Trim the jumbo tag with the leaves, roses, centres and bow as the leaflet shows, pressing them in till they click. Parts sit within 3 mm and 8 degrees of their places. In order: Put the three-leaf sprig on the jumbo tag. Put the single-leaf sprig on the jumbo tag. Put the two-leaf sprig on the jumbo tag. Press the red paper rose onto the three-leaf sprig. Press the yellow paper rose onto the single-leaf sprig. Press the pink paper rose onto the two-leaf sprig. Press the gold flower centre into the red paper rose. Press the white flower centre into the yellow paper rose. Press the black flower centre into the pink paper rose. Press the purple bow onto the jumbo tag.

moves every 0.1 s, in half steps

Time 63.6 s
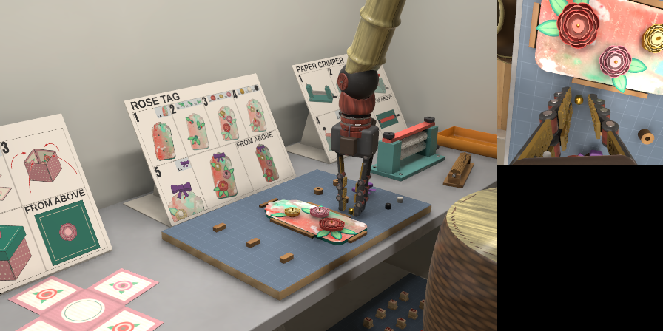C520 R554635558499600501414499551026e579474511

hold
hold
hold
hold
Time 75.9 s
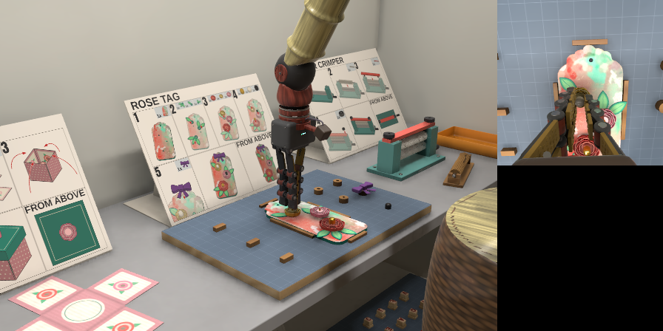C520 R521628552499600501571500570012e563475503

hold
R503500499
R504506500
R504508500
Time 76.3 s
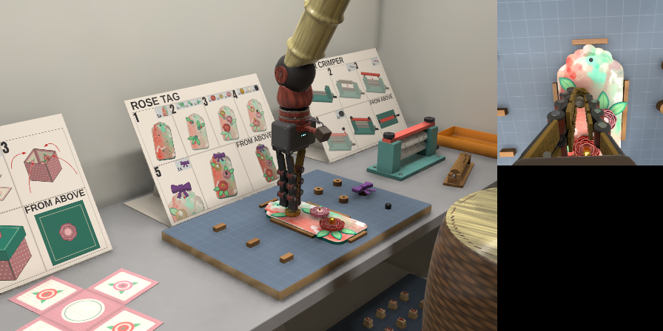C520 R521629552499600501571500571012e563475504

R504506500
R503506499
R503508499
R503508499
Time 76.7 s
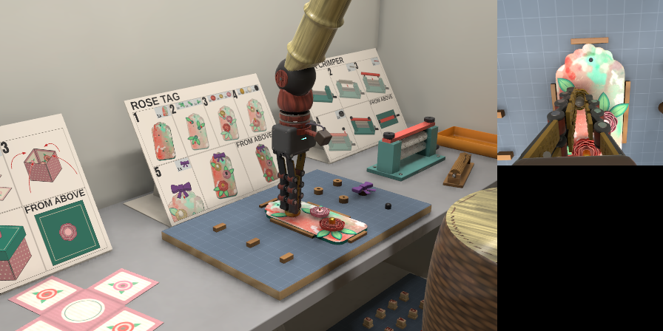C520 R522631553499600501571500571012e563476505

R503506499
R503508499
R503510499
hold
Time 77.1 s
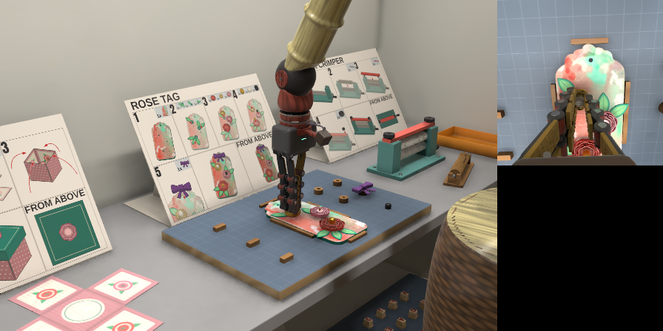C520 R522631553499600501571500570012e562477505

R503512499
hold
hold
R503504499500500500510
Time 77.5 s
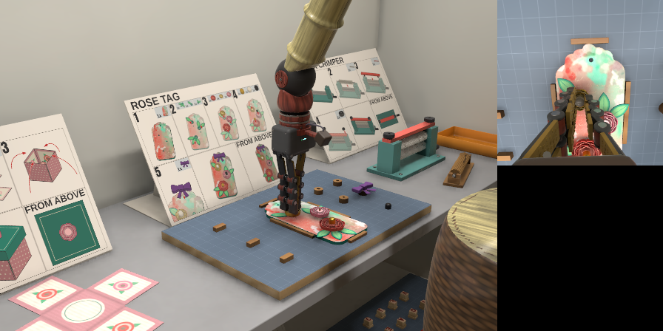C520 R521631553499600501571500570012e562477505

R503498499500500500509
R503496499
hold
hold
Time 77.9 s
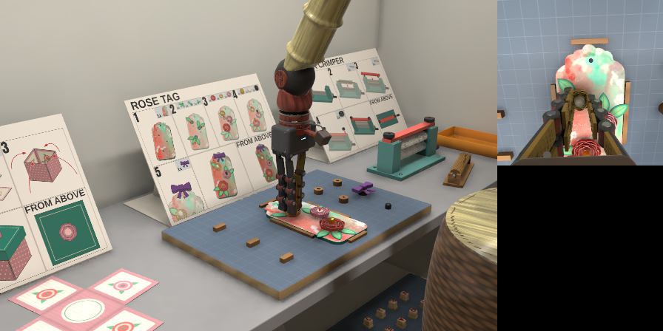C520 R521631553499600501571500570021e562476505

R504498498
hold
hold
R504488498500500500505
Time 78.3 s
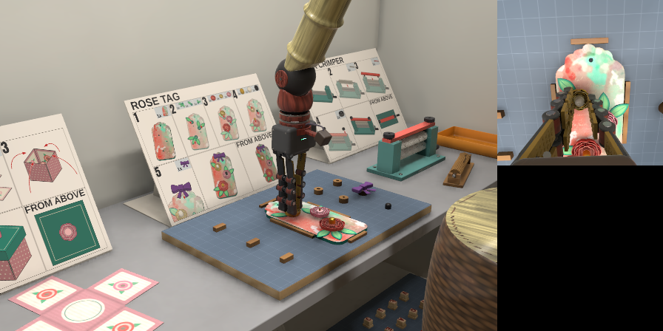C520 R522631553499600501571500570021e563476505

R510476499
R529466507
R555464511
R579474518
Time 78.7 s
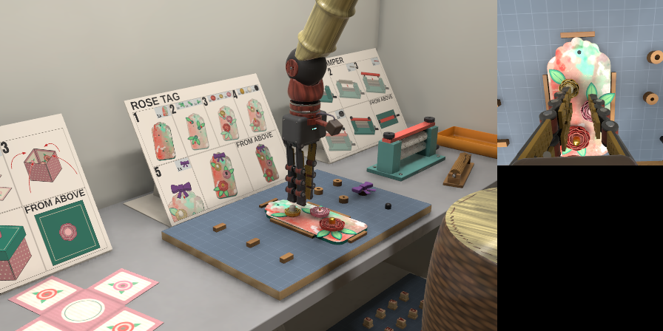C520 R529625554499600501571500570026e567472503

R593484522
R602494523
R602496523
R602498523
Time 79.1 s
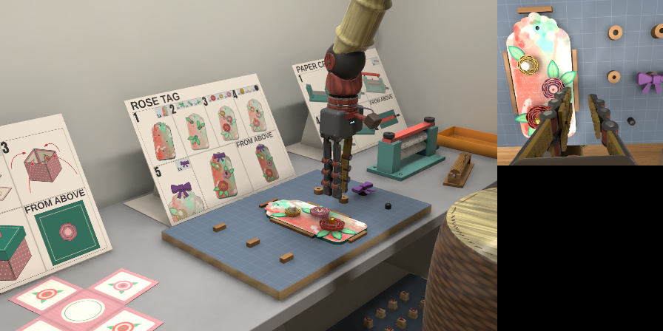C520 R549624559498600501571501570026e578469505

R600500522
R600502522
R599504521
R586514517
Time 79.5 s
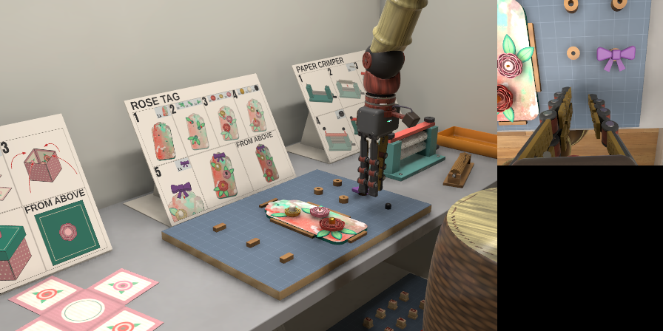C520 R570625563498600501571501570026e589468508

R567526514
R538530508
R514524504
R501512498
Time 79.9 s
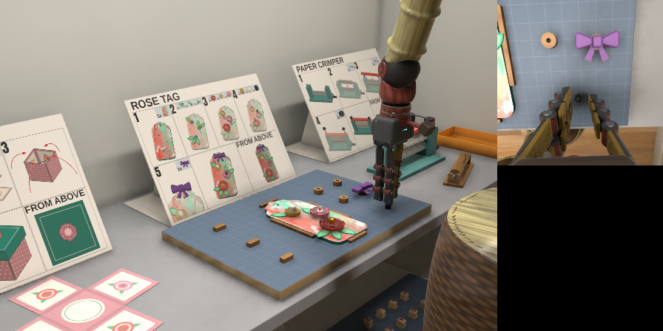C520 R577631565499600500571501570026e593471512

R500504496500500500500
hold
hold
R499496497
hold
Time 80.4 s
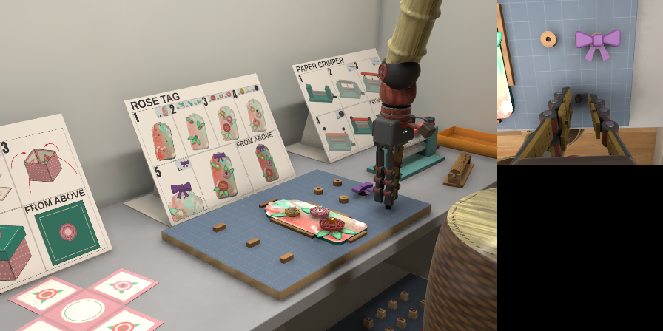C520 R577631565499600500571501570026e593472513

R498496496
R498496496
R498496496
hold
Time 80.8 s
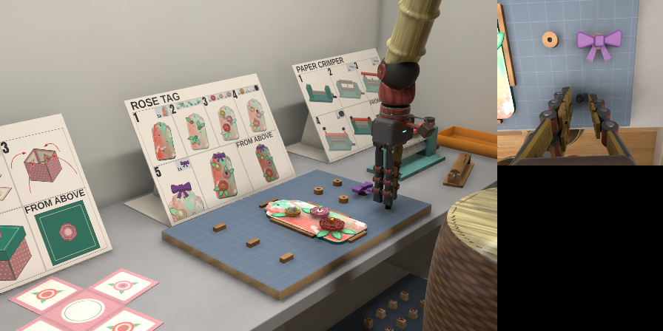C520 R576631565499600500571501570026e592471513

hold
hold
R502504497
R502512497
R503518495
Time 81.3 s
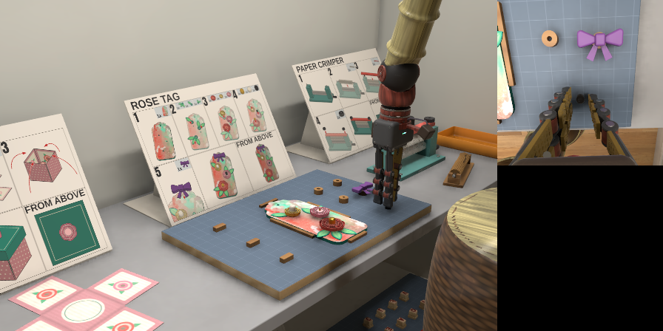C520 R577632564499600500571501570026e592472513

R502516497
R502510497
hold
hold
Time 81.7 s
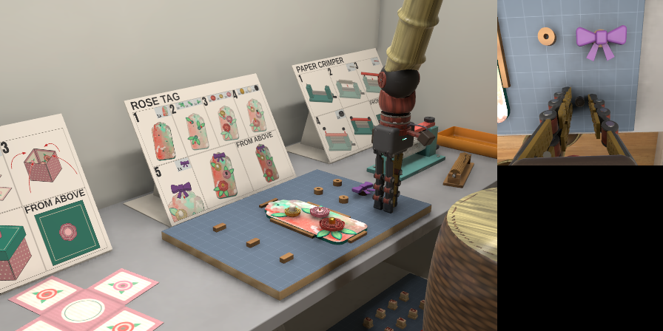C520 R577635564499600500571501570026e592474515

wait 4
R501496498
hold
hold
hold
R501498498500500500474
hold
hold
hold
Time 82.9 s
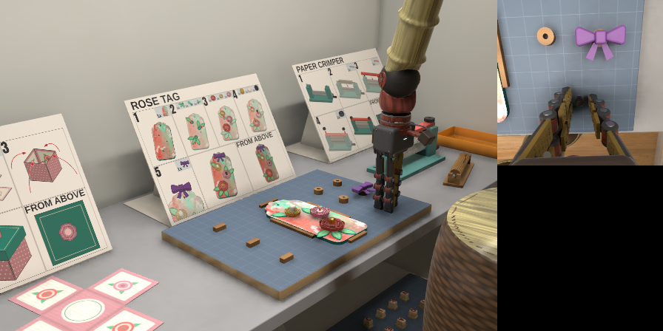C520 R577635564499600500571501570025e592474515

hold
hold
hold
hold
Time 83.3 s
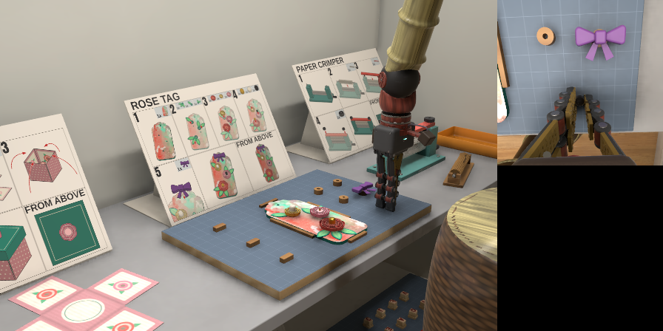C520 R577635564499600500571501570012e592474515

hold
hold
R499490497
R499480497
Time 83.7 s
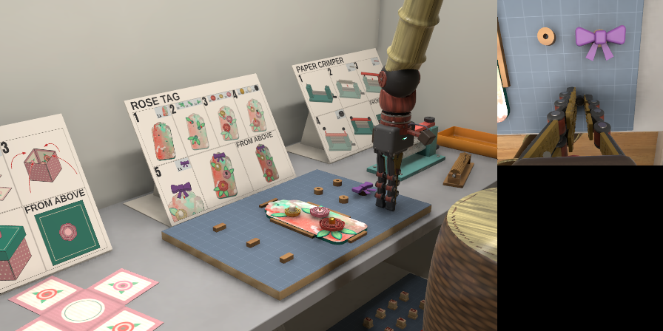C520 R577635564499600500571501570012e592474515

R498462496
R493444493
R470442488501500498500
R438456479
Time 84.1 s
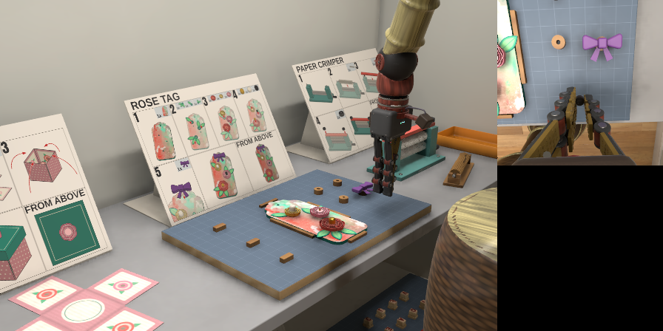C520 R573625563499600501571500570012e592468509

R411476472
R401488469
R400496467
R401498465
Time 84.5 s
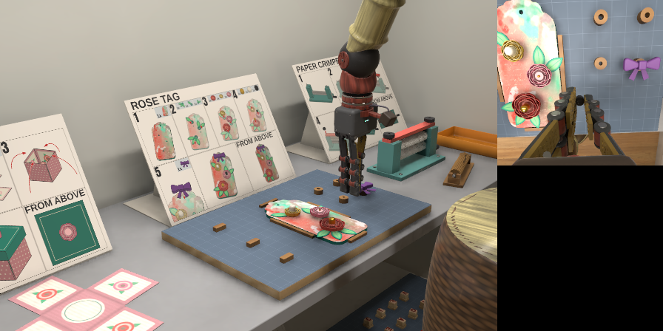C520 R553623557500600501571499570012e582467504

R406504468
R416510472
R438518479
R466520490
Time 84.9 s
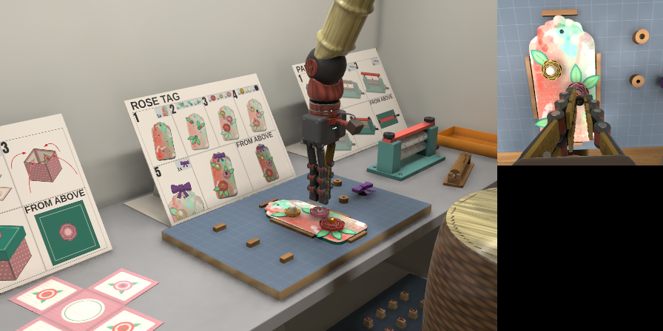C520 R537626552500600501571499570012e572470502

R489518495
hold
hold
hold
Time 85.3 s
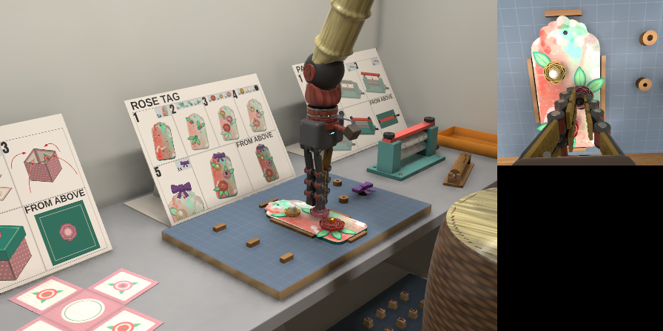C520 R536628552499600501571500570012e571471503

R503498499
hold
hold
R504498500
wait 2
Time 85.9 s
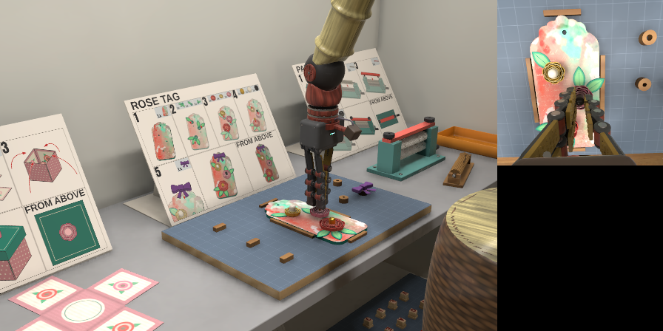C520 R536628552499600501571500570012e571471503

hold
R503500499
R503506499
R503510499
R503512499
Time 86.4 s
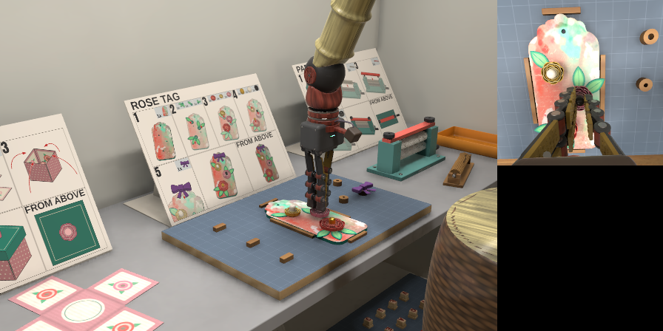C520 R536629552499600500571500570012e571472504

R503510499
R500510500
R500510500
hold
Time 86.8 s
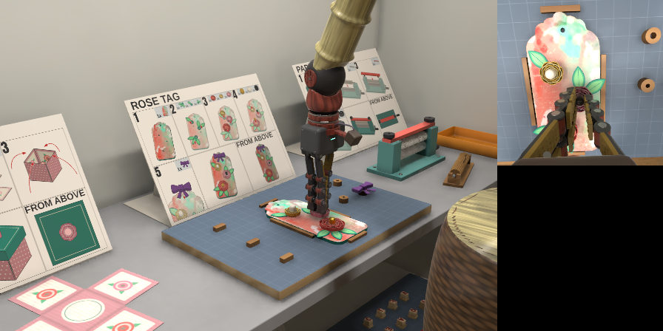C520 R537631552499600501571500570012e570473505

hold
hold
R501508498
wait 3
R501502498500500500510
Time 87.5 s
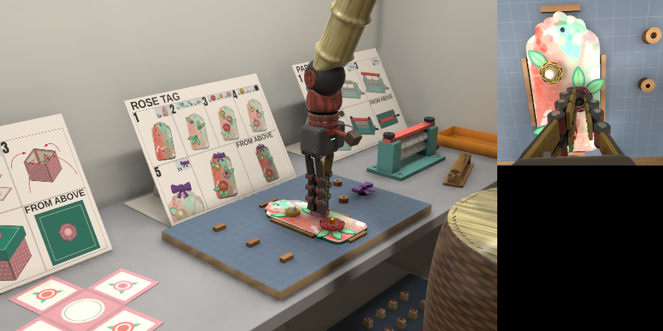C520 R537631552499600501571500570011e570474505

R501498498
hold
hold
hold
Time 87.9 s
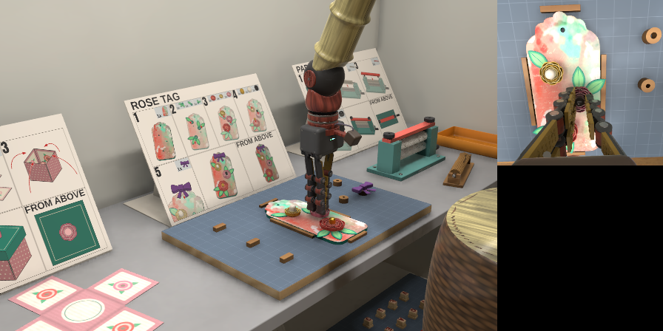C520 R536631552500600500571500571017e570473505

hold
R503498499
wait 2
R501498498
hold
R501496498500500500540
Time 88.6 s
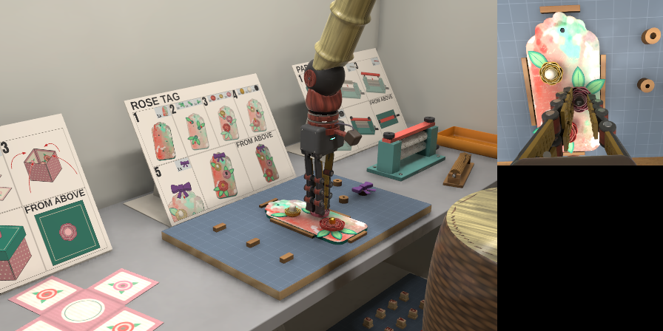C520 R537631552500600501571500570022e570473505

R503486499500500500540
R508472505501500503540
R527464529501502503540
R547466552500502500540
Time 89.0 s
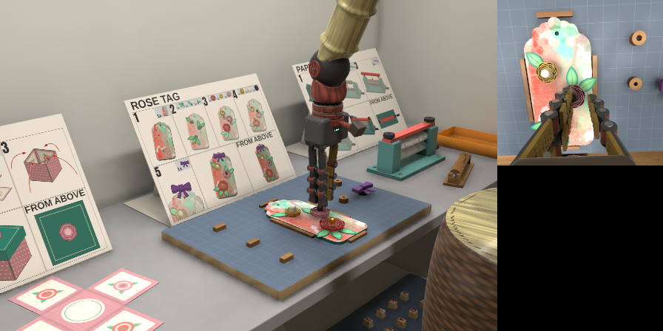C520 R540626555499600501572500570027e573471504

R565476573498502499540
R572486584500502500540
R577496587500504500536
R575500586
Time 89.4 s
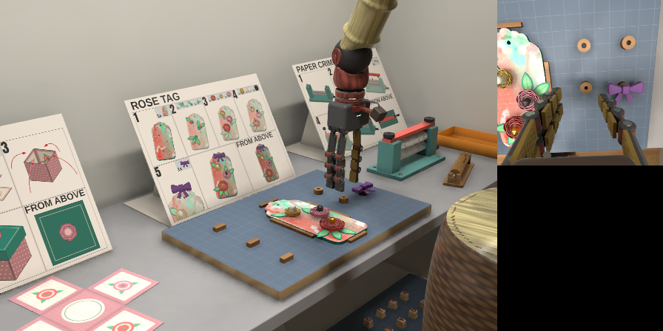C520 R555624573498600500573501569061e581472511

R570504580501502498500
R562508571
R542516546501502498500
R523518524
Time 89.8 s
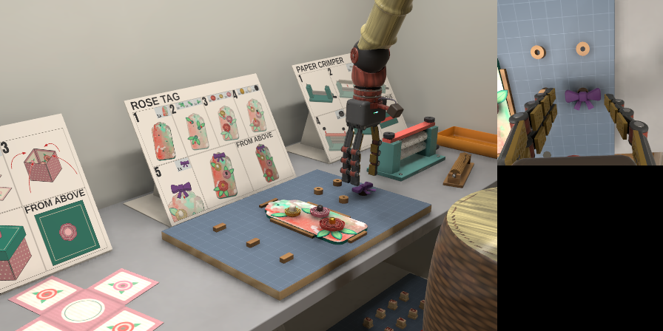C520 R566627586498600499574502568074e587477520

R507512507
hold
hold
hold
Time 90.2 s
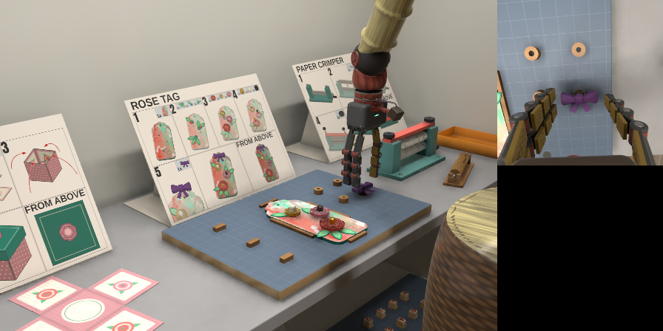C520 R566628586499600500574501568074e588478521

hold
hold
R498496496
hold
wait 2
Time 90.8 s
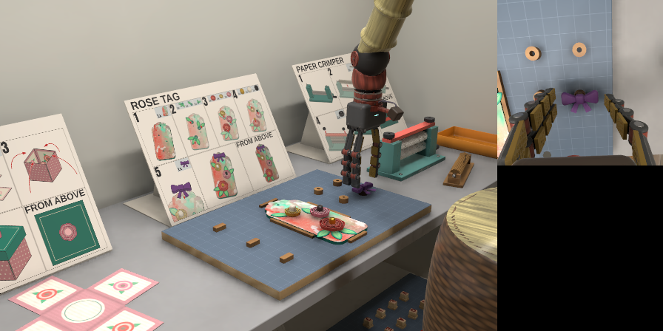C520 R566628586499600500574501568074e587478521

R500504496502498501500
R502512494502496501500
R502518494500496500500
R500516496500496500500
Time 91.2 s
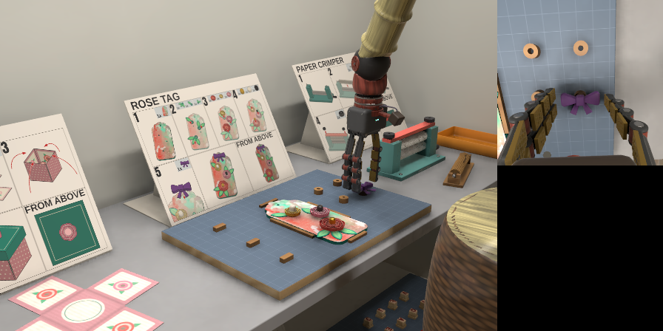C520 R566631586499600500572501569074e587479522

R500508496
hold
hold
hold
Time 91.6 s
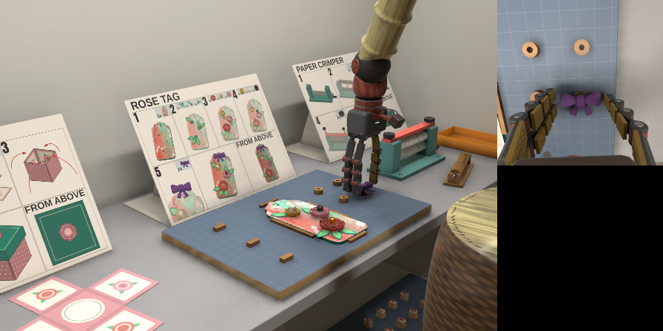C520 R566632585499600500571501570074e587480522

R499496497500500500476
hold
hold
hold
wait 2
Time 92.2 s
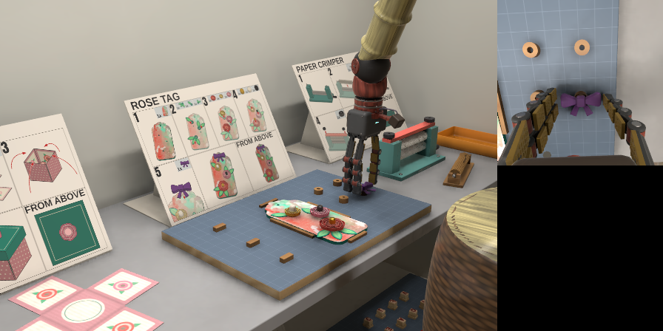C520 R566632585499600500571501570067e587480523

hold
hold
hold
hold
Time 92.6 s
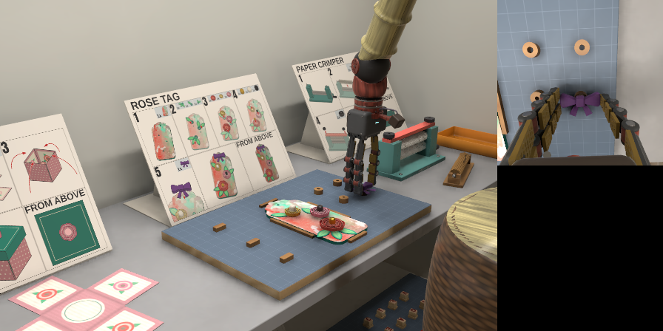C520 R566632585499600500571501570061e587480523

hold
R501486498
R498470496
R484452492
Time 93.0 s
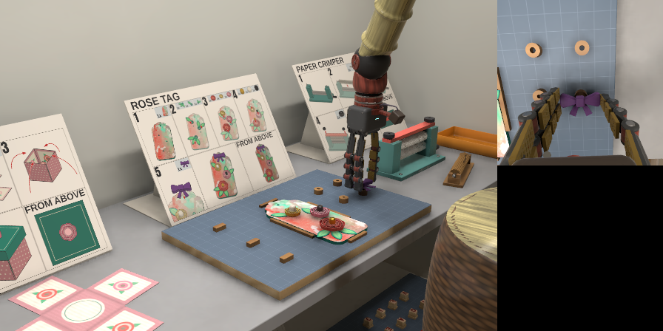C520 R566628585499600500571501570061e587478521

R463444483
R434456474
R408476465
R396492462
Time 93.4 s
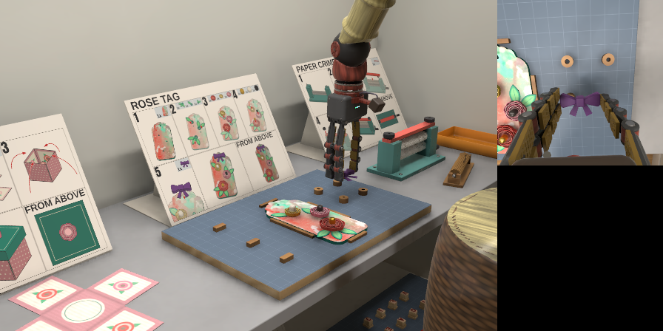C520 R554621581499600501571500570061e582474515

R393494462
R396496462
R397498460
R399500461500498500500
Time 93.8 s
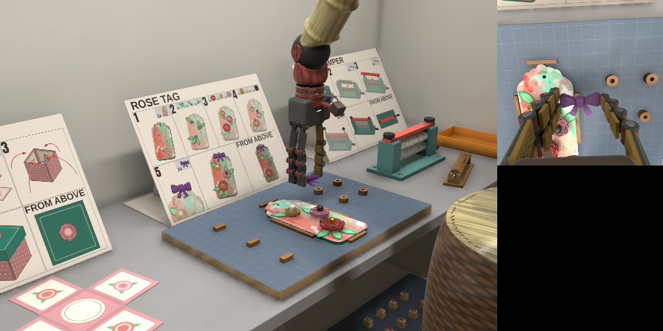C520 R529621572500600501571500570061e571475512

R402504463
R420522470
R445536479501500503500
R474540488
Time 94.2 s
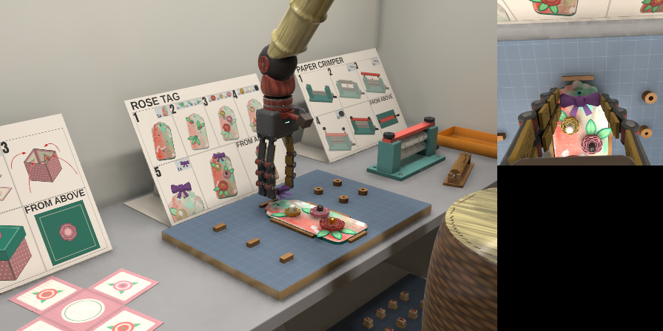C520 R513627567500600501571499570061e560480510

R494530498
R504514500
hold
hold
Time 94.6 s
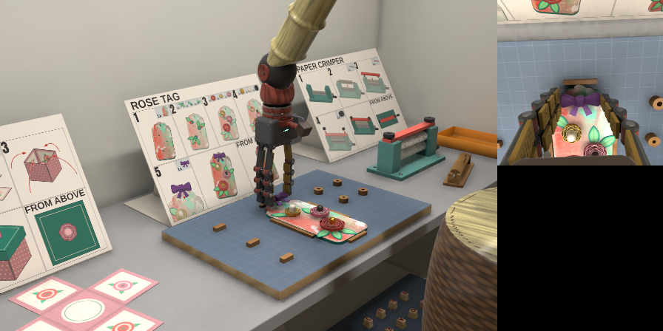C520 R513630567499600501571500571061e559483511

R503498499
hold
hold
R504498500
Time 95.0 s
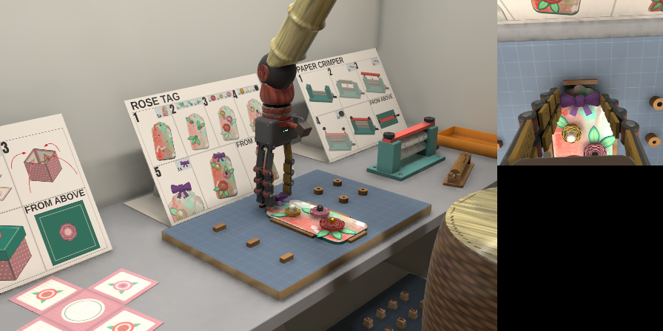C520 R513630567499600501571500571061e559483511

R506498502
hold
hold
hold
R501500498
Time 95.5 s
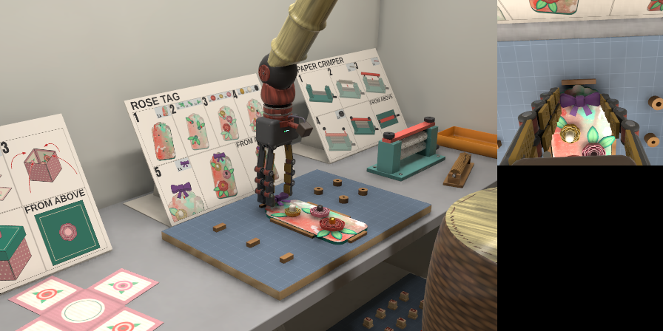C520 R514631567499600501571500571061e559483511

R504504498
R504510498
R503510499
R503508499
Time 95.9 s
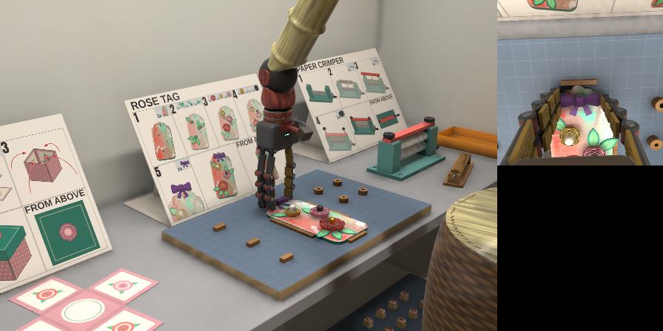C520 R514633567500600501571500571061e558484512

R502506501
R503510499
R503512499
R503514499
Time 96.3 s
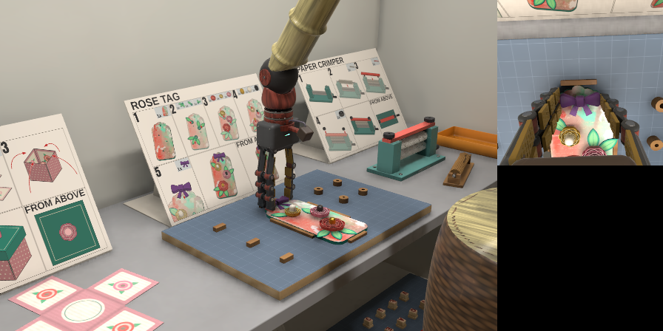C520 R514633567499600501571500571061e558485513

R503516499
hold
hold
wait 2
R501506498500500500510
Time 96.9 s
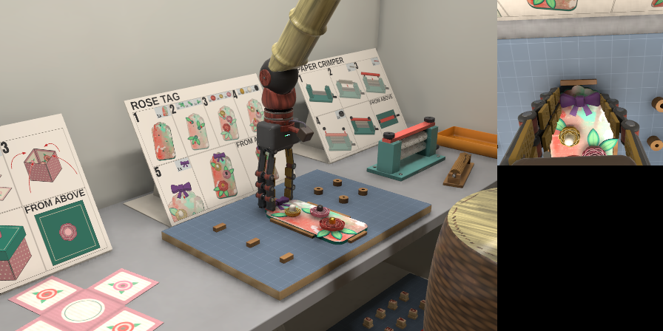C520 R514633567499600500571500571061e558485513

R501500498500500500509
R503498499
hold
hold
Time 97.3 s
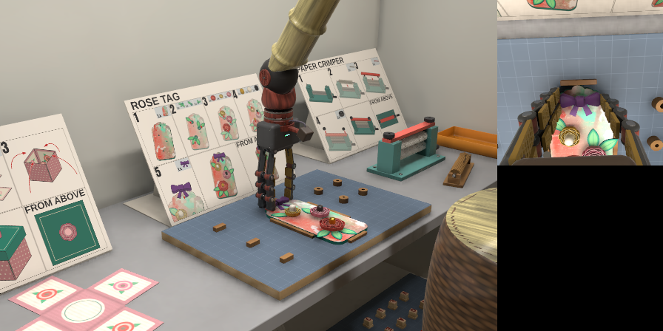C520 R514633567499600500571500571063e558485513

hold
hold
hold
hold
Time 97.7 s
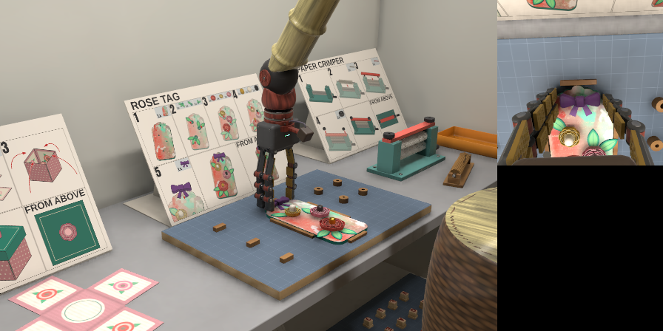C520 R514633567499600500571500571070e559484512

hold
R501484498500500500520
R501470498
R504448498
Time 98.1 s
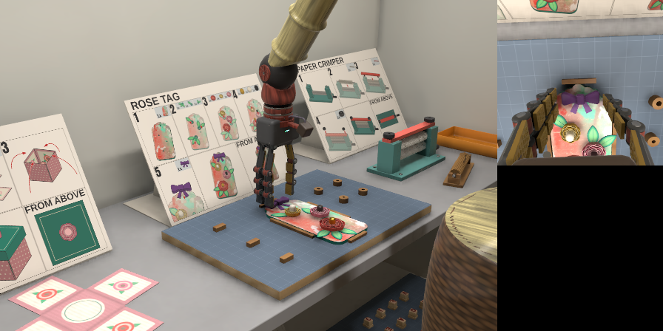C520 R514630567499600501571500571071e559483511

R509438494501500503500
R509438494511500509500
R511452490520500517500
R511458486526500522500
